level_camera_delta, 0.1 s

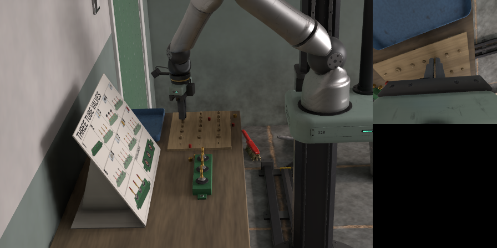R -62 854 1908, 0 100 0, 29 0 96, 4. Base. Camera 893, -2 42 91, 100 6 0

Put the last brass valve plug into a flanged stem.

R501478496500500500496 B500500500
